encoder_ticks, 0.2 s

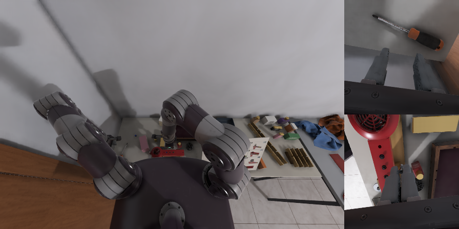R joints -44 28 45 100 -8 6 137, 283 19 939, 1 -1 -100, 100 9 1, 8. L joints 46 55 14 113 -2 -2 46, 279 418 896, 0 0 -100, -100 0 0, 44. Torso joints 852. Base. Head 0 56. Camera 13 3 1716, 56 0 -83, 0 -100 0
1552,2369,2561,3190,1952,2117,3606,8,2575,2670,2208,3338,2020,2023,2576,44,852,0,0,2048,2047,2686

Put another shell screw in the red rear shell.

1475,2368,2553,3194,2025,2121,3656,0,2573,2670,2208,3338,2022,2023,2575,44,852,0,0,2048,2047,2685
